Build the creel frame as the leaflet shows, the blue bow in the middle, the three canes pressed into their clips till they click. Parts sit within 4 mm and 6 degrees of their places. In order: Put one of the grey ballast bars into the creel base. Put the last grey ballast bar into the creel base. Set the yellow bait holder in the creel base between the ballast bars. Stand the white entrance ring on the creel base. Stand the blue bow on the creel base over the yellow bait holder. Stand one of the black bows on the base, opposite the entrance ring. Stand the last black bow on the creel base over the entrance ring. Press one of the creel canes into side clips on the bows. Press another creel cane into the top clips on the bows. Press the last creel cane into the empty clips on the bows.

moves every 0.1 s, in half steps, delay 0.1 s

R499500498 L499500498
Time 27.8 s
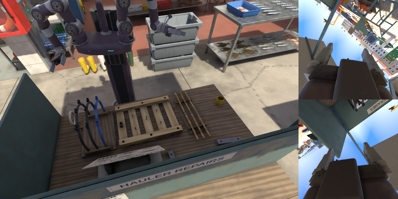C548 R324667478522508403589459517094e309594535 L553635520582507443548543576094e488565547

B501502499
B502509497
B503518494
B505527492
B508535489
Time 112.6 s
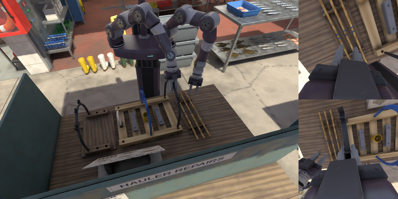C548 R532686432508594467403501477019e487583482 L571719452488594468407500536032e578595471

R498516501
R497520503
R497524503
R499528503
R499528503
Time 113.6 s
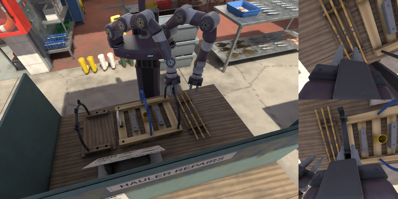C548 R532698432509594467403501476019e490591480 L571719453488594468407500536032e578595471

hold
R497502499502500499510
R497502499502500499503
hold
hold
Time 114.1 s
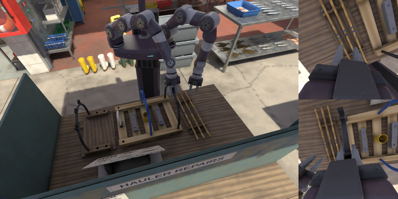C548 R532698432509594467403501476022e490592479 L571719452488594468407500536032e578595471

R498494505
R496476511
R493454519
R490428526
R486410533
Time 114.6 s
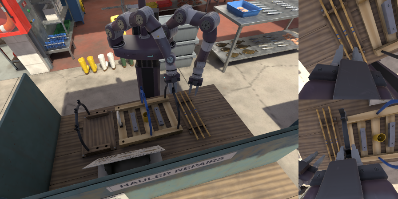C548 R531692434509594467403501476022e489587481 L571719452488594468407500536032e578595471

R475408531
R457420522500500500526
R428452502
R403482485
R391498477
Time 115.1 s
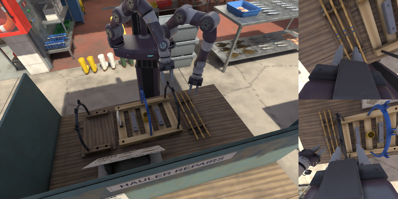C548 R519673438510594467403502476048e478569488 L571719453488594468407500536032e578595471

R390502475
R392502475499502503500
R393502476
R393502476
R392502475
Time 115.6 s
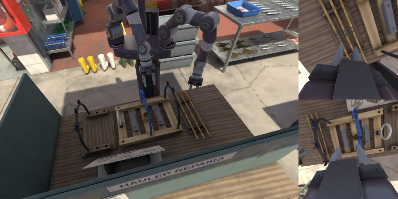C548 R490674431510594467403502477048e463563483 L571719452488594468407500536032e578595471

R391502473
R396502475499500503500
R413500478
R435498483
R445498485
